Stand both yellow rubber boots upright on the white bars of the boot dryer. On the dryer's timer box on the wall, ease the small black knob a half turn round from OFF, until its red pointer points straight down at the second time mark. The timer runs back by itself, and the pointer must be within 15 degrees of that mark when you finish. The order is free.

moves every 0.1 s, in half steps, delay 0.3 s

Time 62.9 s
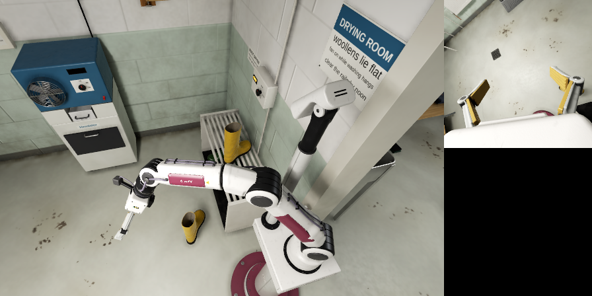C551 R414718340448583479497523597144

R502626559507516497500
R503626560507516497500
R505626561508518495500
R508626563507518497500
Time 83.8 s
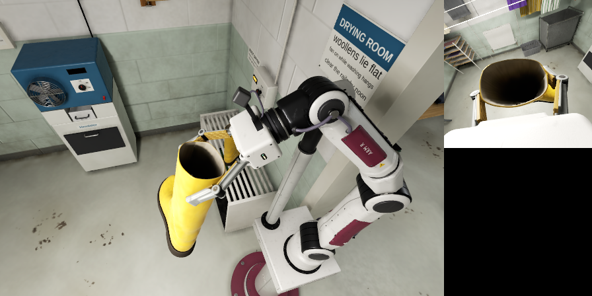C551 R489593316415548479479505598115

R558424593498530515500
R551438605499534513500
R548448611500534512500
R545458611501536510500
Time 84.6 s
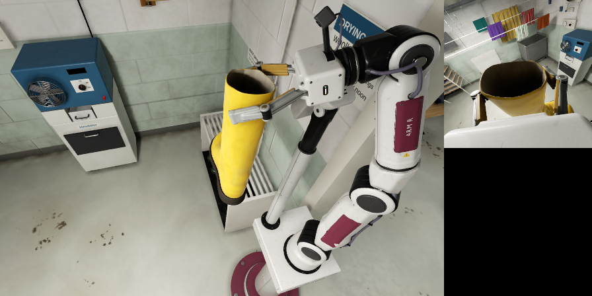C551 R510567345406534507510506599114

R556486616501534505500
R561488616502536504500
R569492619502536504500
R575496620503536502500
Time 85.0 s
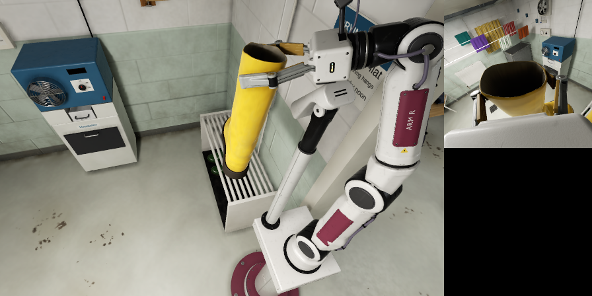C551 R518564364408530526529508595114

R576504621503534499500
R576512621503532495500
R571526622502528492500
R562540622501524491500
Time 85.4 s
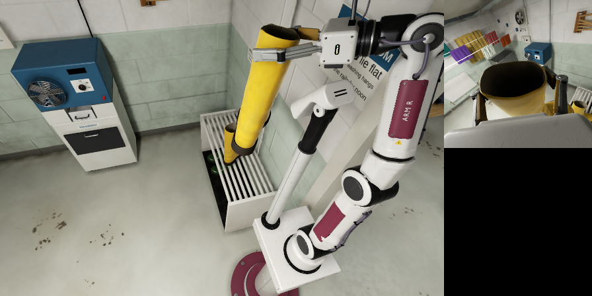C551 R530563384415528544548508588114

R546554621499518490500
R528568620497510489500
R511582614496504488500
R498590608494498487500
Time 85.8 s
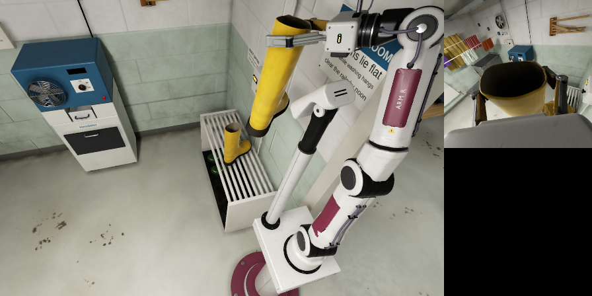C551 R542568405424531557561504579114

R489596599493496489500
R484604593493492489500
R479608585494492491500
R477612580492490493500
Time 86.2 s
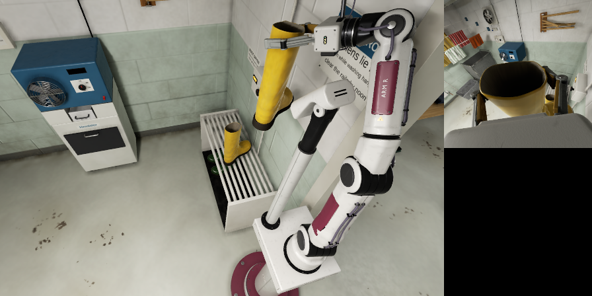C551 R543581425427537558563502578114

R479614574492492493500
R479618569491492495500
R482622561493492496500
R483624555493494496500
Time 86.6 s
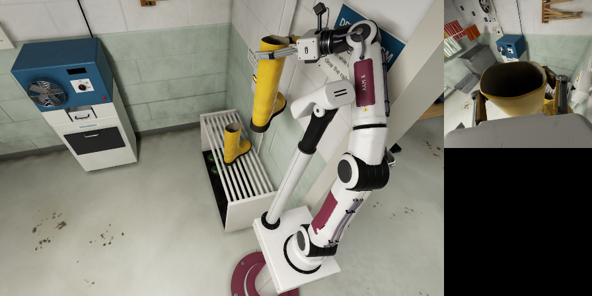C551 R540600440426541553559503581113

R486626550493494496500
R488628547493496496500
R490632540492496498500
R491632534492498498500
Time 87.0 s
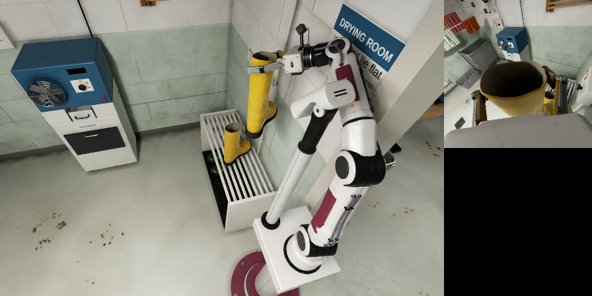C551 R537621451424544548555505583113

R495634527492500498500
R498636522491502495500
R502636515491502495500
R505636510490504494500
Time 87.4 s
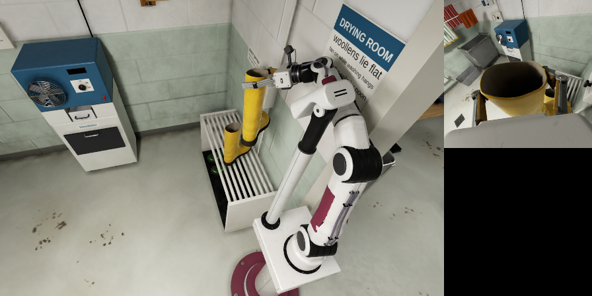C551 R534645458423545545553508584113

R507638504490504494500
R509638501491504492500
R510638495489504491500
R513636489487506490500
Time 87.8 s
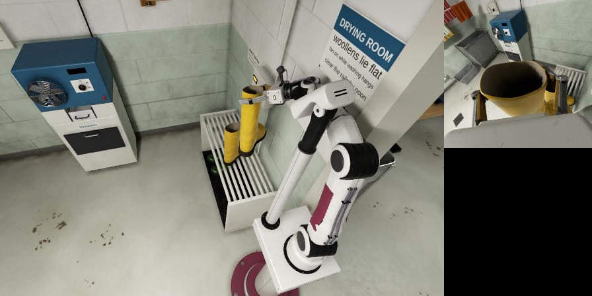C551 R535669461424548544555511583113

R516638482487506490500
R518636478488508488500
R518636474487508487500
R520636470487506487500
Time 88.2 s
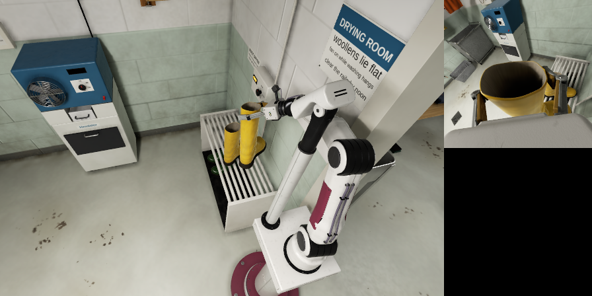C551 R536693461427553544558513581113

R521632469487506487500
R520630470488506486500
R518624474489506484500
R514620480489504484500
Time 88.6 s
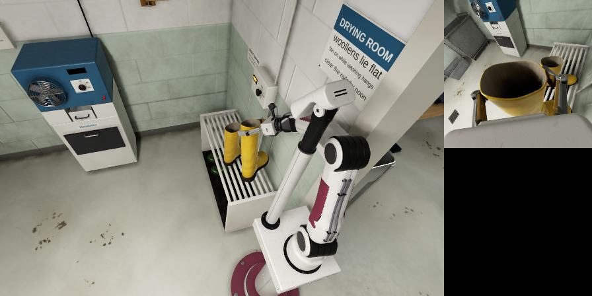C551 R539717457432559544562514577114

R510610492493502484500
R501600505497500486500
R495584520501498487500
R489570533503498490500
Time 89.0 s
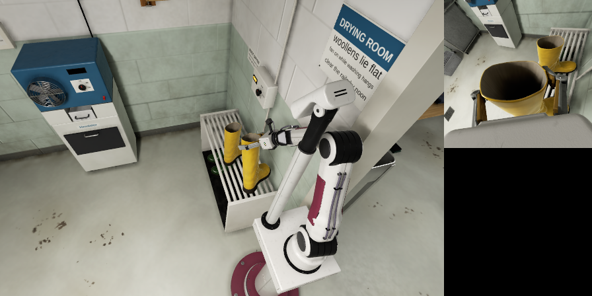C551 R542739453438566542565513574114

R486554538507496492500
R485544540508496495500
R487534534
R487528529504498498490
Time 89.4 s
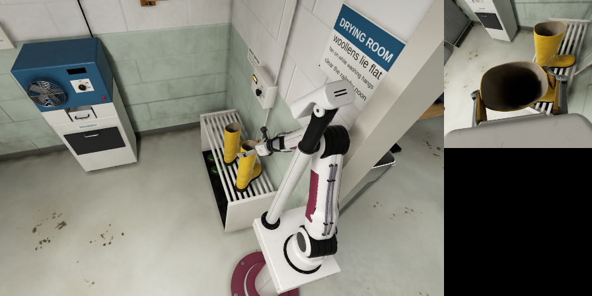C551 R541753457442570543565508575113

R491518518
R497508510504500498500
hold
hold
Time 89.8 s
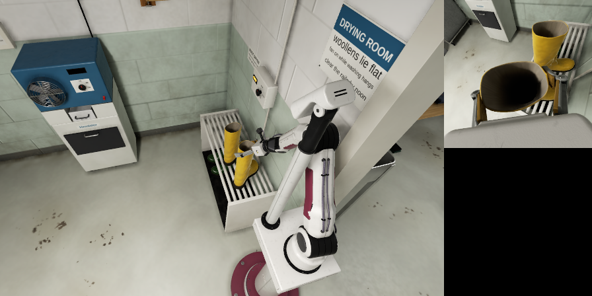C551 R538760463442569544564505577113

hold
hold
R500494500502500497500
hold
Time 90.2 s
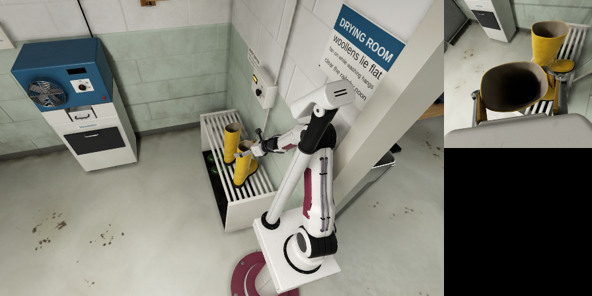C551 R538761464443569545564504577113

hold
R500496500
hold
hold
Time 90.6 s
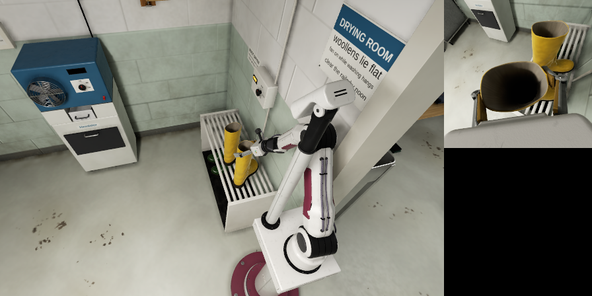C551 R538761464443569545564503577113

R501502503504502498500
R499506506507502497500
R498514508508504495500
R498522508506506494500
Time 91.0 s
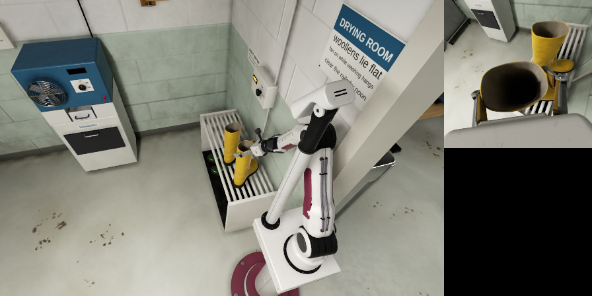C551 R538761464443569545564503577113

R499528506506506494500
R499530506506506494500
R497532505506506494500
R497534505505506496500
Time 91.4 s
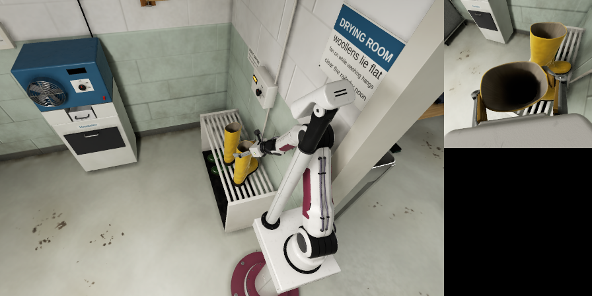C551 R537764466446568550566499575113

R500534504505504496500
R501536503
R501536503
R501532503
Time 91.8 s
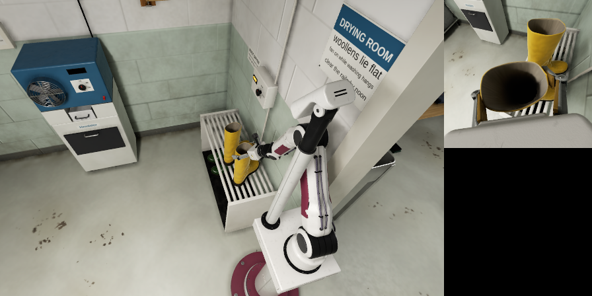C551 R537770467449566554569494572113

R499528502
R500524500
hold
hold
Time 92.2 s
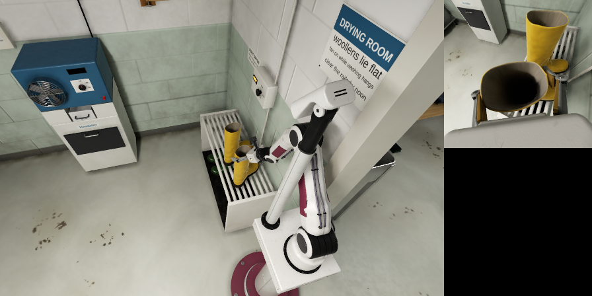C551 R537777467449566554569494572113

hold
hold
R503498499
R500506500503500499531
